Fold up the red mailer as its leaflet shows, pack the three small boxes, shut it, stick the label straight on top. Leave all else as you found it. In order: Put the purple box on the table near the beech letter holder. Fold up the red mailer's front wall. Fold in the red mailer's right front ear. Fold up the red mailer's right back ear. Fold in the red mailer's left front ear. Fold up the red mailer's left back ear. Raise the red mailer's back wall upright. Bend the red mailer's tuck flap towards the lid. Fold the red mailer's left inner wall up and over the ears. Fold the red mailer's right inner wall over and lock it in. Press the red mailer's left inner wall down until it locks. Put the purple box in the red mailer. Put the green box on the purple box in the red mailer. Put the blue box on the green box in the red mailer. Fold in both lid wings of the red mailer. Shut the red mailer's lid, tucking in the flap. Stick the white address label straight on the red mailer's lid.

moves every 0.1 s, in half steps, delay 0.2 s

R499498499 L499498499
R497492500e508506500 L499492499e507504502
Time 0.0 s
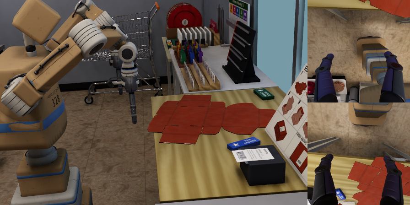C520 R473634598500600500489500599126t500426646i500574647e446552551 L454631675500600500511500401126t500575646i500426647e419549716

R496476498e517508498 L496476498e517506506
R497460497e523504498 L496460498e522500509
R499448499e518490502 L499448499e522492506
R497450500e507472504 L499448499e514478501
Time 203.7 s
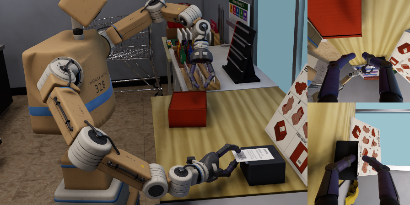C520 R556647524579504561505400500013t500485646i500515647e451612482 L541622631493587451599500486015t500516646i500484647e500552702

Rt500505500i500495500
Rt500505500i500495500
Rt500505500i500495500
Rt500505500i500495500
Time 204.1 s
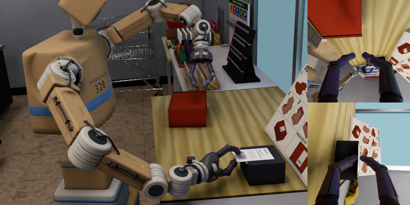C520 R556647524579504561505400500002t500491646i500509647e451612482 L541622631493587451599500486015t500516646i500484647e500552702

R496492501t500503498i500494497
R496484501500500503500t500508495i500485492
R493470501500500506500t500514492i500478487e499472487
R487456501500500508500t500515492i500478488e494458479 L497498503
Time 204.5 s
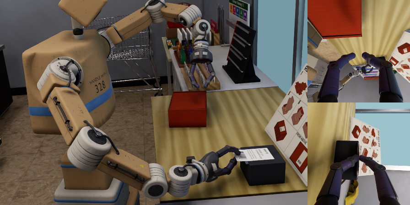C520 R556646524579505561506400500000t500493646i500506646e451611482 L541622631493587451599500486015t500516646i500484647e500552702

R483436499500500511500
R484422501498500513500
R487430501498500510500
R491448503500498508500
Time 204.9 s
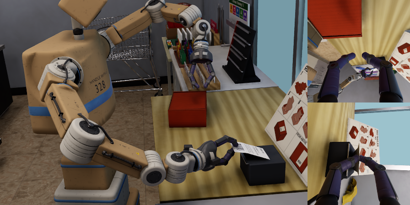C520 R554635524579511560513401500000t500494645i500505646e447600476 L541622631493587451599500486015t500516646i500484647e500552702

R496472501
L499498501
R499494501
hold
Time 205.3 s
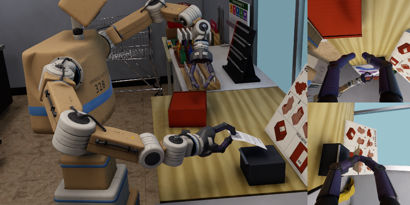C520 R553629524578514561517402500000t500494645i500505646e444596474 L541622631493587451599500486015t500516646i500484647e500552702

hold
R497496503
B498503499
B493511496
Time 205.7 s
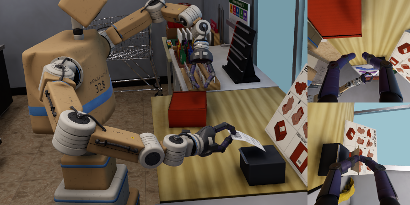C520 R553628524578514561517401500000t500494645i500505646e444596474 L541622631493587451599500486015t500516646i500484647e500552702

B486524491
B479536487
B473545484
B470550482
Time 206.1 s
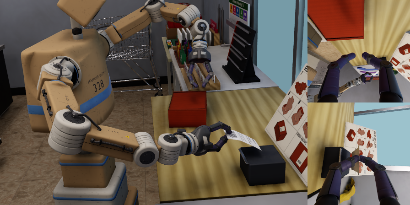C520 R547629530579514559517401500000t500494645i500505646e437596483 L538622637492587451599500483015t500516646i500484647e498552710

B470551482
B472548483
B476540486
B482530489
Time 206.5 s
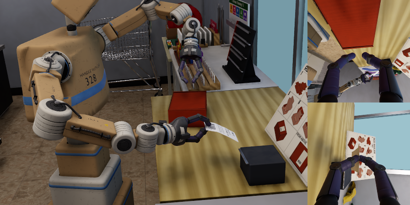C520 R533628547582514555517401499000t500494645i500505646e421596504 L529622654489587451598500478015t500516646i500484647e494552727

B488519493
hold
hold
hold
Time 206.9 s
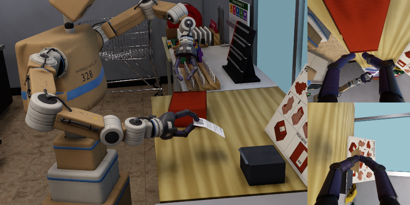C520 R527628554583514553517401499000t500494645i500505646e415596514 L526622661488586451597500476015t500516646i500484647e492552734

hold
hold
hold
hold
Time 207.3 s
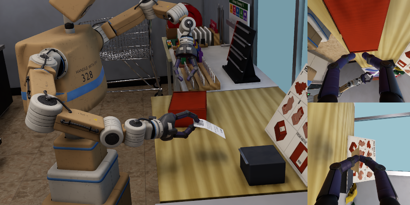C520 R527628553583514553517401499000t500494645i500505646e415596513 L526622660488587451597500476015t500516646i500484647e492552735

hold
R496496520 L508500517500498500500
R494496544 L520502539500494500500
R493496578500502500500 L537504566500490500500
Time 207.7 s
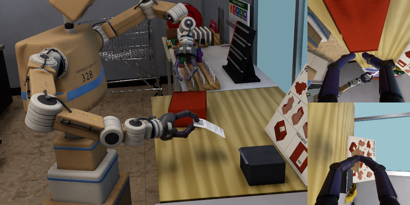C520 R527628554583514553517401499000t500494645i500505646e415596513 L527622661489587451597500477015t500516646i500484647e492552735

R491496602 L547506582500488500500
R489498614499502501500 L548508581500488500500
R489498620500502503500 L541506568500488500500
R489496617e549518523 L523502542
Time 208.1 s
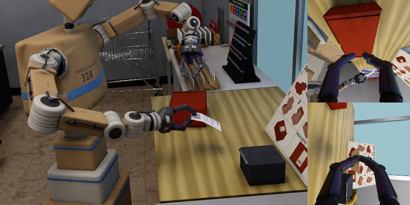C520 R526628573584514552517402499000t500494645i500505646e418599515 L536623676492587450599500485015t500516646i500484647e491554741

R487498616500502500500 L508500520
R489496617500502500500
R490498616 L499498501
R489498617499502501500e566538556
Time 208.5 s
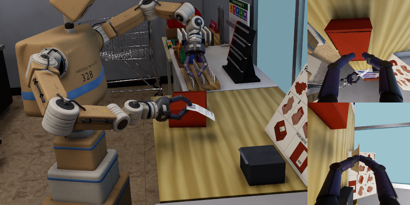C520 R524628597585515551518402498000t500494645i500505646e428604520 L540624682493587450599500487015t500516646i500484647e491554742

R489498614499504501500e567536563
R487498616e565540573
R489498617501502501500e561544586
R489496614e555542594
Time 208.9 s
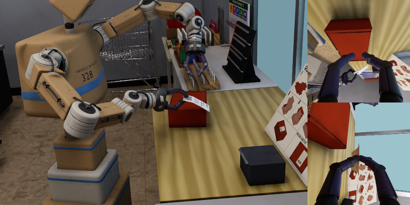C520 R522629621585516549519402499000t500494645i500505646e441612533 L540624682494587450599500487015t500516646i500484647e491554742

R489496614500502500500e550540601
R487498616500504500500e544536609
R488498607e536528609
R488496584500502500500e522516586
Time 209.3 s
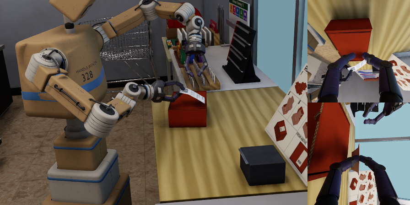C520 R521629645586517548520402498000t500494645i500505646e452621554 L540624682493587450599500487015t500516646i500484647e491554742

R492498556e513508558
R495496527
hold
hold
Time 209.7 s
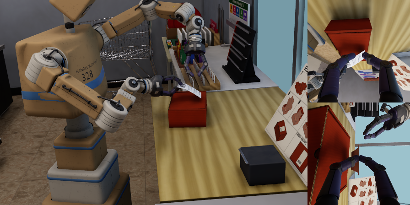C520 R520629659587517547520402498000t500494645i500505646e455623567 L540624682494587450599500487015t500516646i500484647e491554741

hold
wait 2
R497498497
R496498496 L496496496
hold
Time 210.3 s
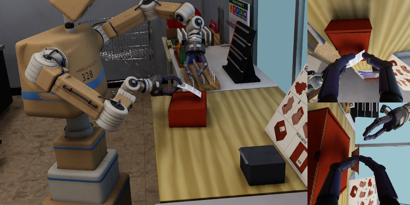C520 R520628659587517547520402498000t500494645i500505646e455623567 L540624682494587450599500487015t500516646i500484647e491554742

hold
hold
R499506499500500503500 L495502483
R500514497501500507500 L493510463
R500524497502500514500 L488520434
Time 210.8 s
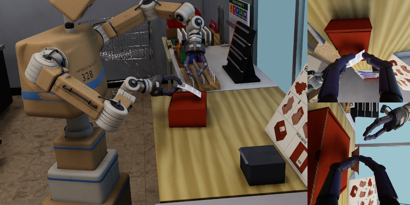C520 R520629658586517547520402498000t500494645i500505646e455623567 L540624681494587450599500487015t500516646i500484647e491554741

R497530497503500521500 L486526415
R493528498503500530500 L483532412
R492520500503500535500 L486536420
R492512500503500530500 L489542447
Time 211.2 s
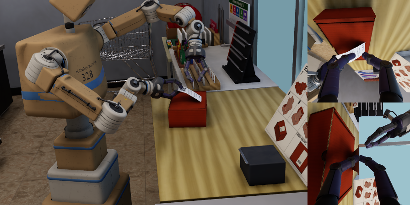C520 R520635658584526547532405496000t500494645i500505646e453625566 L538629667493587451599500487015t500516646i500484647e495558733

R493508498502500520500 L494548473
R493504498501498510500 L497544491
Rt500515492i500480489 L497536497
R497498500 L497522500
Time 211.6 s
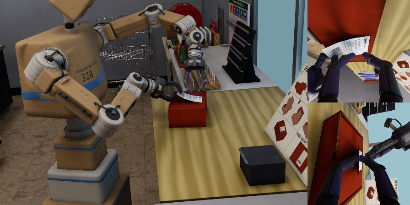C520 R519638658578540548549413494000t500494645i500505646e450629568 L537639658493587451599501487015t500516646i500484647e497564728

L497512500
hold
hold
Lt500502501
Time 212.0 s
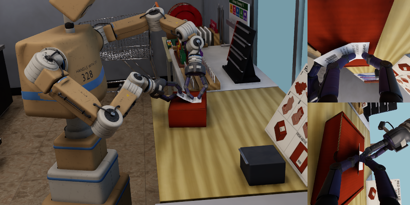C520 R519638658577541548549413494000t500494645i500505646e450629568 L537643657494586450599500487013t500515645i500485646e498566728

hold
Rt500507496i500489495 Lt500503502i500498501
Rt500500501i500499500
Rt500498500i500502500
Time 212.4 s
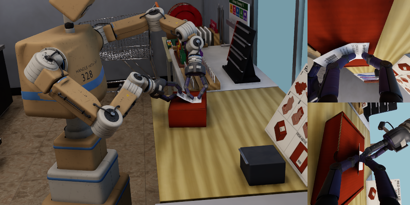C520 R519638658577541549549413494000t500494645i500505646e450629568 L537643657494586450599499487013t500515645i500485646e498566728

Rt500496500i500504500 Lt500504502i500497501
Rt500492500i500508500
Rt500491500 Lt500505502
Rt500491501
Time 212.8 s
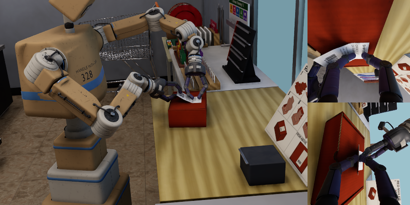C520 R519638658577541549549413494000t500491645i500508646e450629568 L537642657494586450599499487013t500515645i500485647e498566728

Rt500494501
Rt500496501 Lt500506502
hold
Li500496501
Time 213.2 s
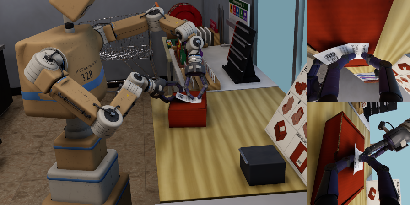C520 R519638658577541549549413494016t500482646i500514646e450629568 L537642657494586450599499487013t500515645i500485647e498566728

Rt500501500 Lt500507503
hold
R499496499t500502500
Rt500502500
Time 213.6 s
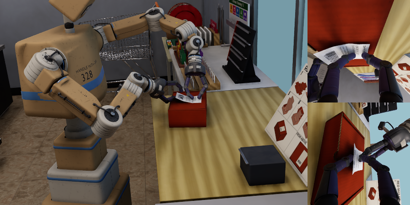C520 R519638658577541549549413494017t500481646i500514646e450629568 L537642657494586450599499487014t500515646i500484646e498566728

Lt500507502
Rt500502500
R499496499 Lt500508502
hold
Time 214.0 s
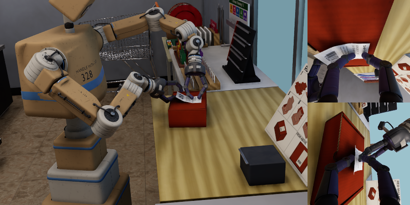C520 R519638658577541549549413494015t500483646i500514646e450629568 L537642657494586450599499487015t500515646i500484647e498566728

Rt500501500
hold
R499496499 Lt500508503
hold
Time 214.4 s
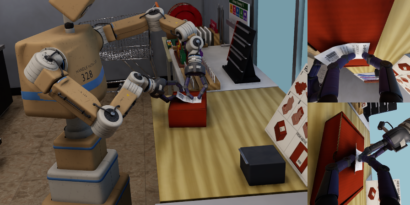C520 R519638658577541549549413494014t500484646i500514646e450629568 L537642657494586450599499487015t500516646i500484646e498566728

R497496500
R493496501
R487498501e503498500 Lt500509503i500496501
R482498501e503498497
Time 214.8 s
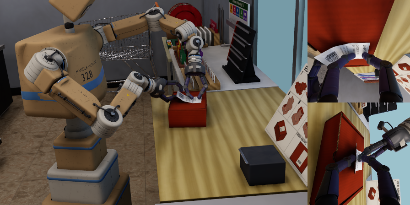C520 R519637658577541548549413494014t500484646i500514646e450629568 L537642657494586450599499487015t500516646i500484646e498566728

R476496503500500500500e500500497
R473494503 Li500500501
R473496500t500501499 Lt500505502i500502500
R472492493501498501500 Li500503499
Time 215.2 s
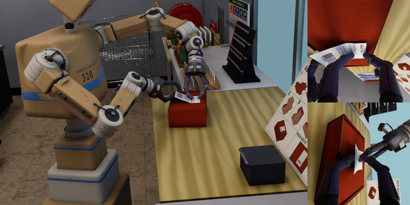C520 R515637659577541548549413494014t500484646i500514646e451629567 L537642657494586450599499487022t500519647i500481647e498566728

R470484479503496503500 L496506501t500504501i500503499
R472474458507492502500e470518468 L493500501t500503501
R474466431511486503500e470506441 L489490502
R475462409513482505500t500499500e475482414 L479484503t500501501
